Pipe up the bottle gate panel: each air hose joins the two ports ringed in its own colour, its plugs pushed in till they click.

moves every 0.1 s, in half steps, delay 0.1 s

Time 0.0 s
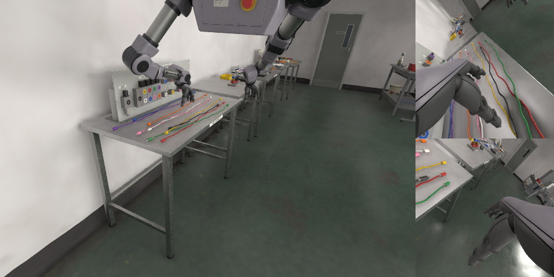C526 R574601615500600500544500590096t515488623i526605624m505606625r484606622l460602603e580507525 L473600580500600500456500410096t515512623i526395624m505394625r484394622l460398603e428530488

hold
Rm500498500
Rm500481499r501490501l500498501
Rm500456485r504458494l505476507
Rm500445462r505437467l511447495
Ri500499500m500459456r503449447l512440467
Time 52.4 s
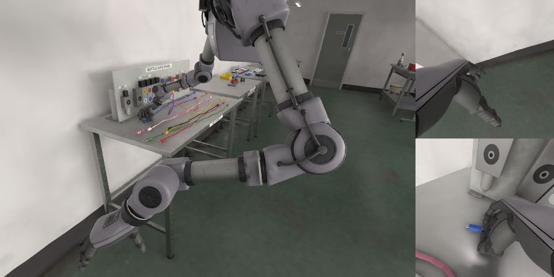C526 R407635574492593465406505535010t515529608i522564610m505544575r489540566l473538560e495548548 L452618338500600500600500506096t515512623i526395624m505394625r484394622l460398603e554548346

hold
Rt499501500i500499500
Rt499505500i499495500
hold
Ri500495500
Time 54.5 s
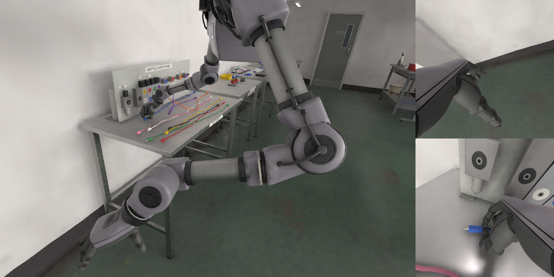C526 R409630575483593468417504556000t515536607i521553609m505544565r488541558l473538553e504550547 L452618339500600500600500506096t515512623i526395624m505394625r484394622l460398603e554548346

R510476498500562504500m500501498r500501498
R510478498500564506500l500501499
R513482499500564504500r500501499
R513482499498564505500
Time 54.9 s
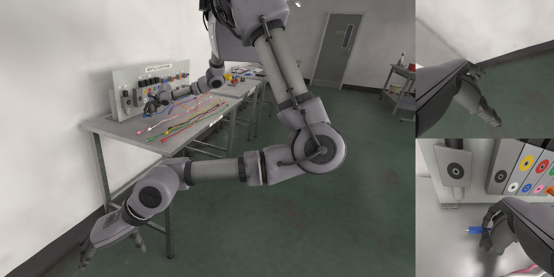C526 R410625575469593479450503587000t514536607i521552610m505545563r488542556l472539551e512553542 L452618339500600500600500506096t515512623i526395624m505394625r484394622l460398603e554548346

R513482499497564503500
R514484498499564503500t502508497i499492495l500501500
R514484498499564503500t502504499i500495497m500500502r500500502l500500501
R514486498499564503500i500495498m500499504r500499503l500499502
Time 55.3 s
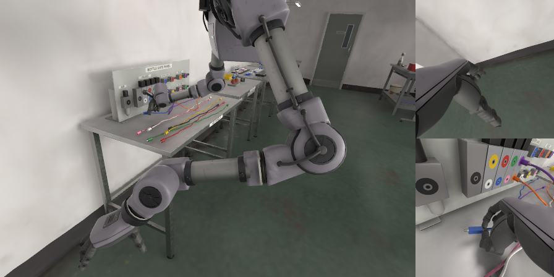C526 R413621575460591495495503600000t514536608i521552610m505545563r488542556l472540551e512557536 L452618339500600500600500506096t515512623i526395624m505394625r484394622l460398603e554548346

R515486500499564503500
R515486500499564503500t502505498i499494496m500499503r500499503l500499502
R516486502499564503500t502507498
R517486504496564501500t502507497i499493495r500500501
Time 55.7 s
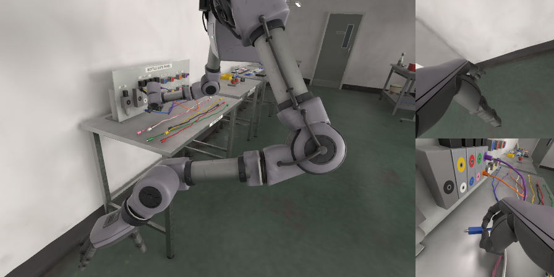C526 R417618576459590514541505591000t514535608i521552610m505544567r488541560l473539554e506560530 L452618339500600500600500506096t515512623i526395624m505394625r484394622l460398603e554548346

R521484509496562501500i499493496
R538480530498546501500t502505498i499495497
R556478557500524500500
R553484589m500500501r500500501l500500501
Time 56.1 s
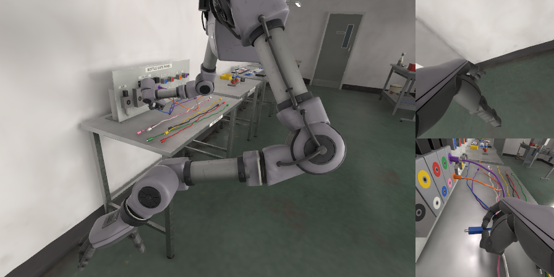C526 R423614581465590527572507569000t514536608i521552610m505543568r488541560l473538554e499560529 L451618338500600500600500506096t515512623i526395624m505394625r484394622l460398603e554548346

R530494606497502499500
R500502601i499494496m500501499r500500499l500501499
R482506585t502506498m500500497r500501498
R476506557t502505498m500500498r500500498
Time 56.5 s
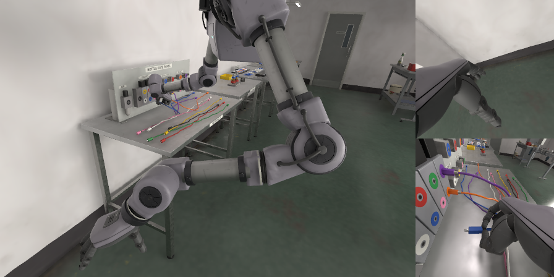C526 R428613602466590527573507567000t514536608i521553610m505544568r488541560l473539554e502552543 L452618339500600500600500506096t515512623i526395624m505394625r484394622l460398603e554548346

R479504532r500499500
R486502514m500500501r500499501l500499501
Rt502506498i499493496
Rm500501499r500501499l500500499
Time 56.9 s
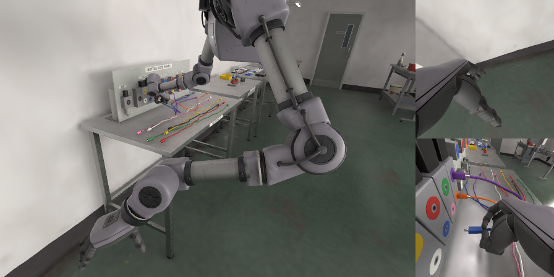C526 R424614609466590527573507567000t514536608i521552610m505544567r488541560l473539554e494550544 L452618339500600500600500506096t515512623i526395624m505394625r484394622l460398603e554548346

Rm500501498r500501498
Rm500500497r500501497l500501498
R494498502t502505498i499494497m500500498
R488496507
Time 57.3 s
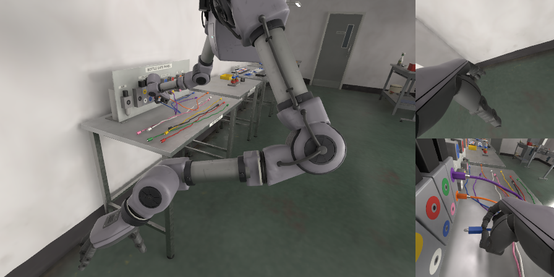C526 R424614609466590527573507568000t514536608i521552611m505544564r488542557l472539552e494550544 L452618339500600500600500506096t515512623i526395624m505394625r484394622l460398603e554548346

R479494513m500500501r500500501
R472494516
R471496514
R475496512
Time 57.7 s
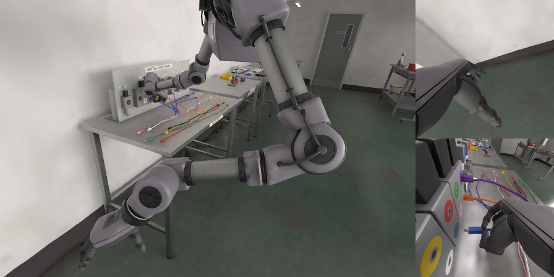C526 R419613612466590527573507568000t514535609i521552611m505544565r488542558l472540552e488549544 L452618339500600500600500506096t515512623i526395624m505394625r484394622l460398603e554548346

R484498509
R491498504
R493494499t502506498m500500501l500500501
R490486496r500500501
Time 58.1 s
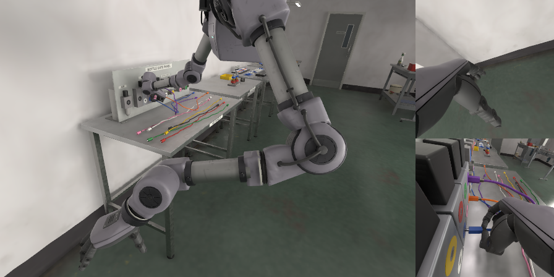C526 R417612613466590527573507567000t514535609i521552611m505544565r488542558l472540552e483548542 L452618338500600500600500506096t515512623i526395624m505394625r484394622l460398603e554548346

R490488497i499493495
R491492499t503507497
Rt503508496i499491494
hold
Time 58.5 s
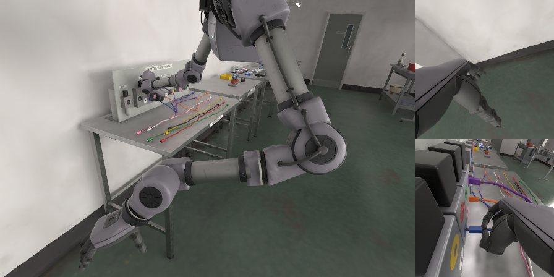C526 R416611612467590527574507567000t514536608i521553611m505544566r488542559l472540553e483548542 L452618338500600500600500506096t515512623i526395624m505394625r484394622l460398603e554548346

Rt503509496i499490493
R490496502i499489493
R484494504t503510496m500500499r500500499
R478492505t503511495i499488492l500500499
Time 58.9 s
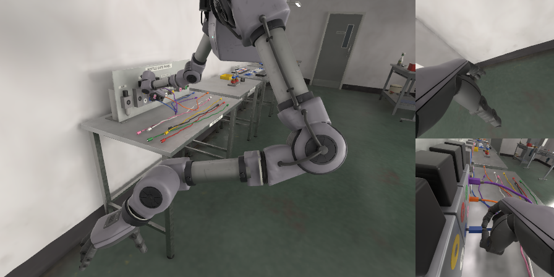C526 R416611612467590527574507567000t514536608i521553611m505544566r488542559l472540553e483548542 L452618338500600500600500506096t515512623i526395624m505394625r484394622l460398603e554548346

R474490506
R473490507t504511495i499486491m500500499r500500499
R468488506
R464486506
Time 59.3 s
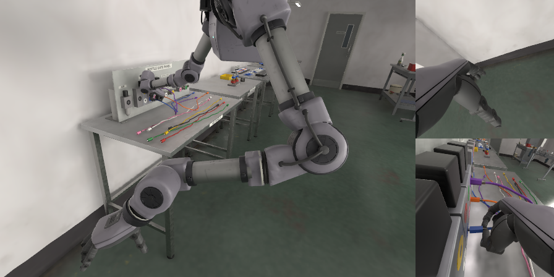C526 R415611613468591527574506567000t513538608i521555611m505544565r488542557l472540552e480547542 L453618338500600500600500506096t515512623i526395624m505394625r484394622l460398603e554548346

R460486508t504510495m500501498r500501499l500501499
R462486507
hold
R476490505
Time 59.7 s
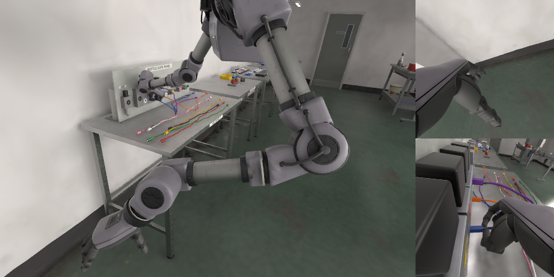C526 R414611613468591527575506566000t513539608i522555611m505545563r488543556l472540551e477547541 L453618338500600500600500506096t515512623i526395624m505394625r484394622l460398603e554548346

R490494502
R500498500
R508502499
R510502498
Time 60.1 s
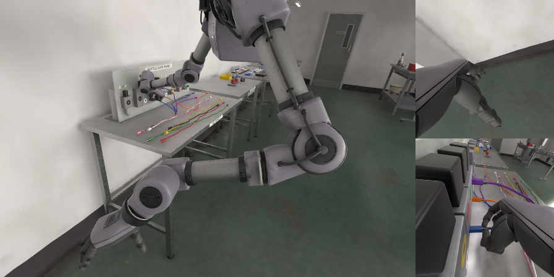C526 R414611613466590527574507567000t513539608i521555611m505545562r488543556l472540551e480548542 L452618339500600500600500506096t515512623i526395624m505394625r484394622l460398603e554548346

hold
hold
Rt504512494i499485490r500500499
R504504499t503508495i499490492m500499502r500499501l500499501
R504502499t502500498i500500496m500498507r500499505l501498504
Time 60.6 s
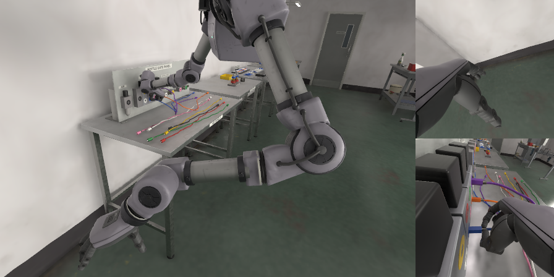C526 R415611613466590527573507568000t514537609i521553612m505545562r488543556l472540551e482548542 L451618339500600500600500506096t515512623i526395624m505394625r484394622l460398603e554548346

R504498499t502492501i501509498m500499507r500497509l500499506
R510486494t501491502i501511499m500499508l500499505
R516472487502498499500t501491501i501510500m500500506r500499505l500499504
R521464472502492499500t500497499i500504500l500499503
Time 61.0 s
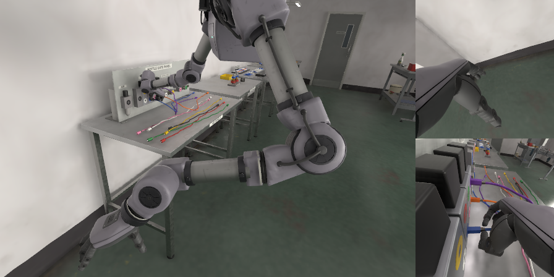C526 R416610612466590527573507568006t515531609i522560609m505543570r489540564l473539557e483548543 L452618338500600500600500506096t515512623i526395624m505394625r484394622l460398603e554548346

R522466454500482500500
R521478429499468498500
R516490412499454496500
R508500408499448496500
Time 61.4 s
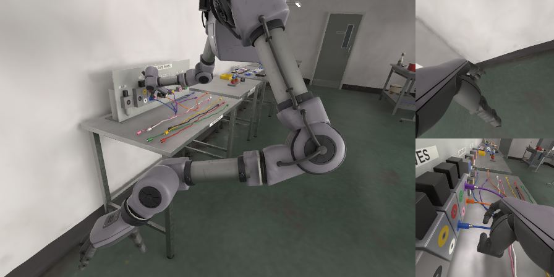C526 R420603602463590523564506577011t515528608i522565609m505543574r489540566l473538560e499549547 L452618339500600500600500506096t515512623i526395624m505394625r484394622l460398603e554548346

R501504411501444497500
R497510419501446497500
R495512422499446498500
R493512423499446498500
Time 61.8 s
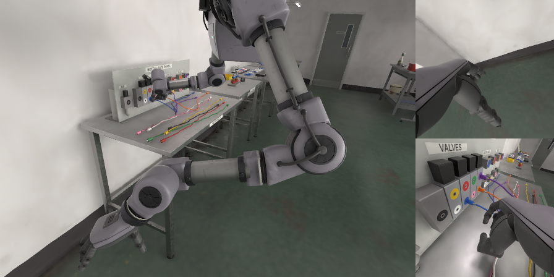C526 R421603583460591509530504595011t515528608i522564609m505543574r489540566l473538560e514552545 L452618338500600500600500506096t515512623i526395624m505394625r484394622l460398603e554548346

R490512427501446497500
R488516427501446497500
R487518425499446496500
R485520426499446496500
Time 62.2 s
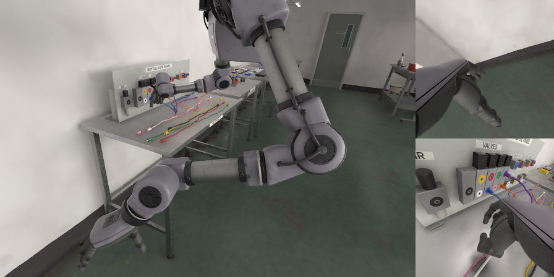C526 R419606566462592493490503599011t515528608i522564609m505543574r489540566l473538560e522554540 L452618339500600500600500506096t515512623i526395624m505394625r484394622l460398603e554548346

R484524429499446498500
R483530425499446498500
R483536421501448497500
R483540425499454498500
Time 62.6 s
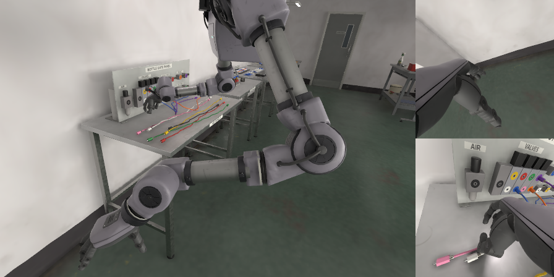C526 R416612550470593479451504587011t515528608i522564609m505543574r489540566l473538560e525557533 L452618339500600500600500506096t515512623i526395624m505394625r484394622l460398603e554548346

R485542435499460498500
R491536456499470498500
R496526474500482500500
hold
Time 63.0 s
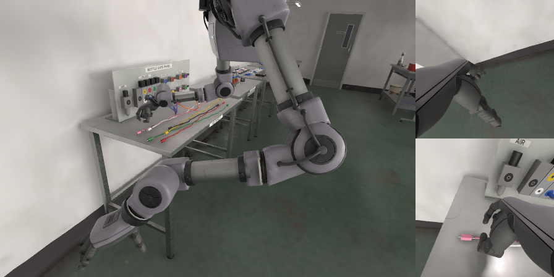C526 R413620535478594472428504569011t515528608i522564609m505543574r489540566l473538560e522561524 L452618338500600500600500506096t515512623i526395624m505394625r484394622l460398603e554548346

R501504497500498500500
R500500500
hold
R500502500
R498512501500498500500
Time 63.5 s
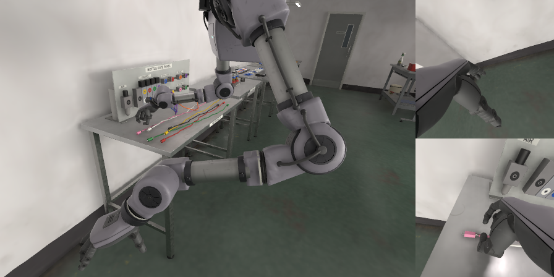C526 R413622534479594471426504567011t515528608i522564609m505543574r489540566l473538560e522561523 L452618339500600500600500506096t515512623i526395624m505394625r484394622l460398603e554548346

R493526499500496500500
R490542496500492500500
R489552494500490500500
R493546494500492500500
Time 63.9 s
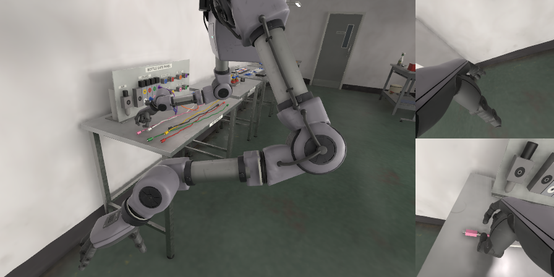C526 R412627534480594471424504564011t515528608i522564609m505543574r489540566l473538560e520562522 L452618339500600500600500506096t515512623i526395624m505394625r484394622l460398603e554548346

R496536495
R499520498
hold
Rt500500501
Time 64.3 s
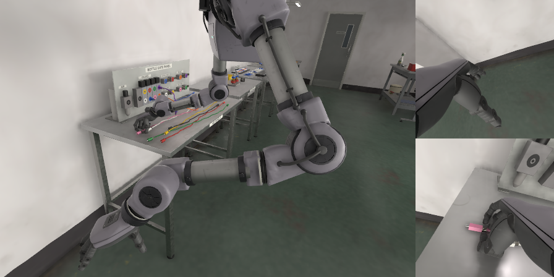C526 R411635533481593470421504562010t516528608i522564609m505543574r489540566l473538560e516563519 L452618339500600500600500506096t515512623i526395624m505394625r484394622l460398603e554548346

hold
Rt500502501i500499500
Rt500505501i500495500
hold
Ri499495500
Ri499495500
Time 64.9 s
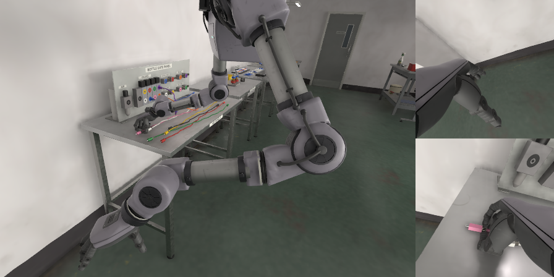C526 R411635533481593470421504562005t516532608i522561609m505543574r489540566l473538560e516563519 L452618339500600500600500506096t515512623i526395624m505394625r484394622l460398603e554548346

Ri500495500
Rt499502500i500495500
Rt499503500i500495500
Rt499499501i500499500
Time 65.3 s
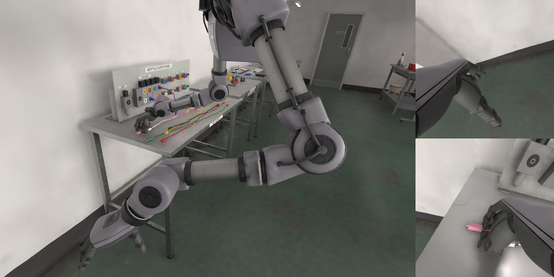C526 R411635533481594470421504562001t516534608i522555610m505543574r489540566l473538560e516563519 L452618339500600500600500506096t515512623i526395624m505394625r484394622l460398603e554548346

Rt500503499i500497498m500500499r500500499l500500499
Rt500509496i499491494m500500497r500500497l500500497
Rt501512495i499488493
Ri499489493m500500497r500500497
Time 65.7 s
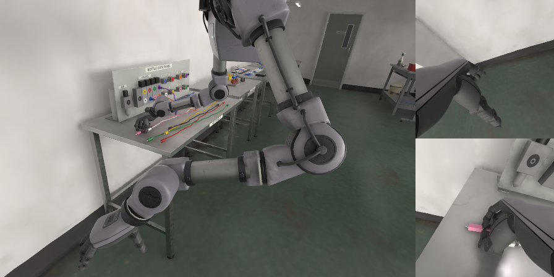C526 R411635533481594470421504562000t516535607i521554609m505543573r489540565l473538558e516563519 L452618339500600500600500506096t515512623i526395624m505394625r484394622l460398603e554548346

Rm500500497r500500497l500500498
R503498501t502511496i499489493m500500497l500500498
R503484503500506500500m500500497r500500497l500500498
R504466505500514500500t502509497i499490494m500500497l500500498
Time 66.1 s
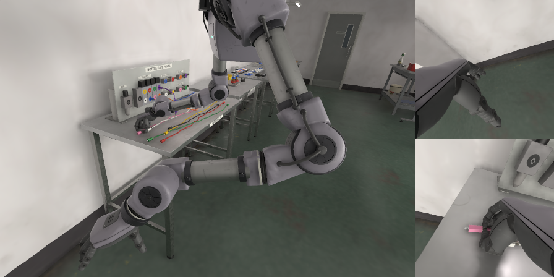C526 R411635533481594470421504562000t515536607i521553609m505544569r489540561l473538556e516563519 L452618339500600500600500506096t515512623i526395624m505394625r484394622l460398603e554548346

R506454509498532501500t502506498i500493496m500500497r500501497l500501498
R510448513499552503500t501505499i499494497m500500497r500501497l500501498
R514454518500560504500t501506498i499493496m500500497l500501498
R515460520500562504500t502508497i500492495m500501498r500501499l500501498
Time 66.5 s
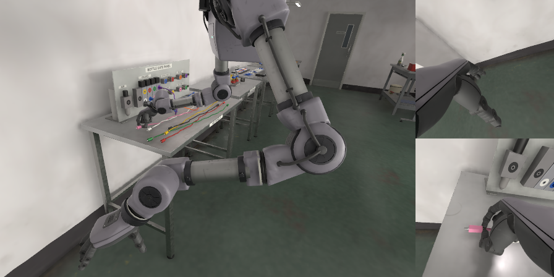C526 R412626535474593475438504578000t515536608i521553610m505544565r488541557l473539553e520563518 L452618339500600500600500506096t515512623i526395624m505394625r484394622l460398603e554548346

R514466524499564503500t502509496i499490494
R515472526499564503500t502510495i499489493m500501499r500502499l500501499
R514474529500562504500t502511495i499488493
R514478529499562503500t503512494i499488492
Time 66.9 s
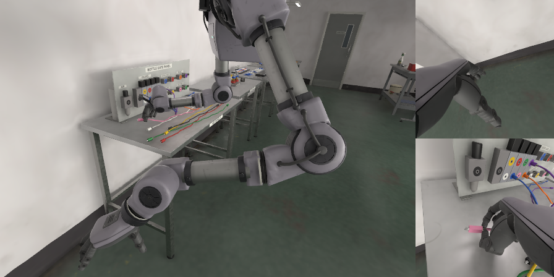C526 R415618541462592489481504598000t514536608i521552610m505545563r488542556l472540551e520564513 L452618338500600500600500506096t515512623i526395624m505394625r484394622l460398603e554548346

R515480531499564503500
R513482533499564503500
R512484536499564503500
R514484540501564502500
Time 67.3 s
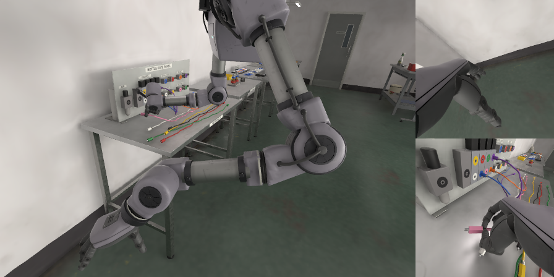C526 R418613548459591507527505596000t514536608i521552610m505545563r488543556l472540551e513565511 L452618338500600500600500506096t515512623i526395624m505394625r484394622l460398603e554548346

R514486544499562503500
R517486553498560501500
R523486577500542500500
R528486596500520500500
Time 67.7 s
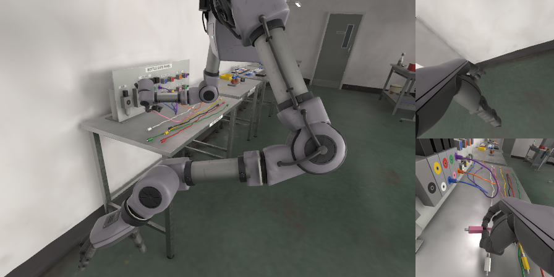C526 R422610558464590525567507574000t514536608i521552610m505545563r488543556l472540551e502564515 L452618338500600500600500506096t515512623i526395624m505394625r484394622l460398603e554548346

R532490610t503510496i499490494
R529494614t502507498i499493496
R526498617t502506498
R523504616t502508497i499492495
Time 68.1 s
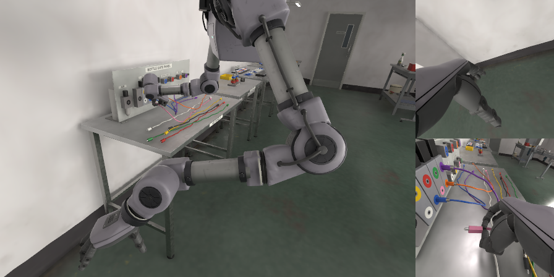C526 R428608581466590528573507568000t514536608i521552610m505545563r488543556l472540551e505558535 L452618338500600500600500506096t515512623i526395624m505394625r484394622l460398603e554548346

R517510616t502510496i499491494
R510514610i499490493
R502516601t503512494i499488492
R495520584t503513494i499487491
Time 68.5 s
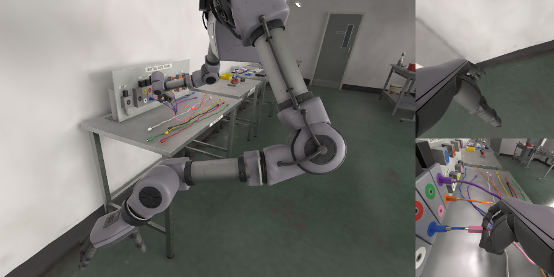C526 R431610606466590527573507568000t514536608i521552611m505545563r488543556l472540551e504549549 L452618339500600500600500506096t515512623i526395624m505394625r484394622l460398603e554548346

R490518556
R490512528
R494508511t503512494i499489492
Rt502508497i499492495
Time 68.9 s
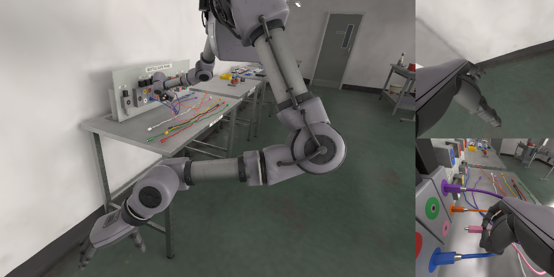C526 R430613620466590527573507568000t514536608i521552610m505545563r488543556l472540551e496547550 L452618339500600500600500506096t515512623i526395624m505394625r484394622l460398603e554548346

Rt502505498i500494497m500500501r500499501
Rm500500502r500499502l500500501
R498500501
R493500503t502507497i499493495
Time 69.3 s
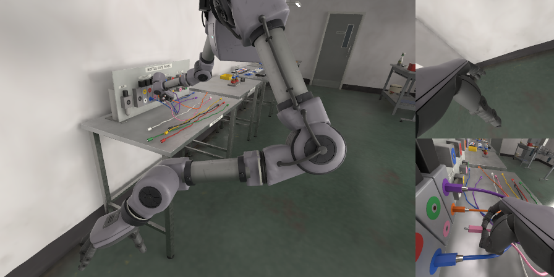C526 R430614620466590528573507568000t514536609i521552611m505545564r488543556l472540551e496547550 L452618339500600500600500506096t515512623i526395624m505394625r484394622l460398603e554548346

R487500505
R476500510m500500499r500500499l500500499
R469500515
R471500514
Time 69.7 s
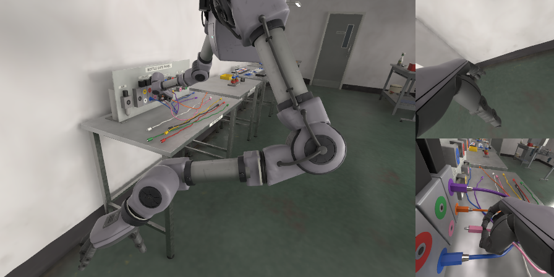C526 R427614621466590528573507568000t514536609i521552611m505545564r488542557l472540552e491547548 L452618339500600500600500506096t515512623i526395624m505394625r484394622l460398603e554548346

R478498511
R487498505
R491496504
R496492500
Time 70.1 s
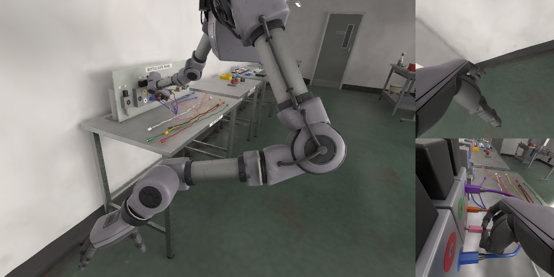C526 R422614624466590527573507568000t514536609i521552611m505545564r488542556l472540551e483545546 L452618339500600500600500506096t515512623i526395624m505394625r484394622l460398603e554548346

R495486498t502508497i499492495m500500499r500501499
R496484500t502509496i499490494
R494486500t503510495i499489493
R494490500t503511495i499488492
